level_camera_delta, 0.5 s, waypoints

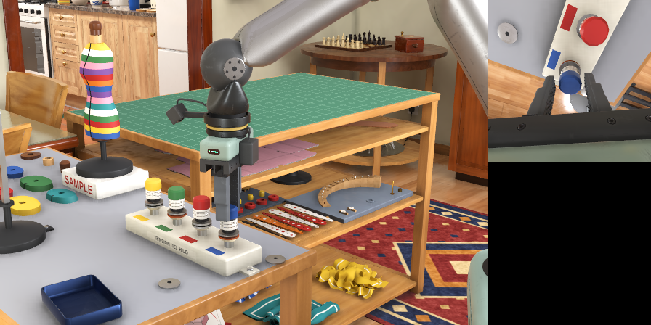R -26 371 994, 0 100 0, 33 0 94, 38. Base. Camera 465, 0 29 96, 100 0 0

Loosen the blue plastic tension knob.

R500500501500626500500 B500500500
